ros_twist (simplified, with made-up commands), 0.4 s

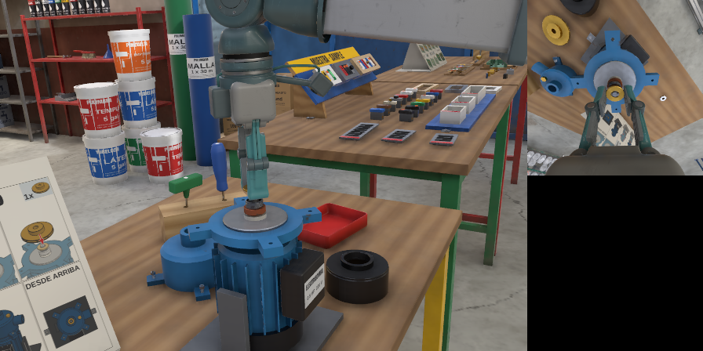R 819 167 242, 0 0 -100, -70 71 0, 28. Base. Camera 490 680 451, 50 -81 -31, -86 -51 -5

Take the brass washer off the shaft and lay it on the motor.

twist: {linear: {x: -0.092, y: -0.093, z: 0.008}, angular: {x: 0.00, y: 0.00, z: 0.00}}
gripper: {position: 0.026}
cmd_vel: {linear: {x: 0.000, y: 0.000}, angular: {z: 0.000}}
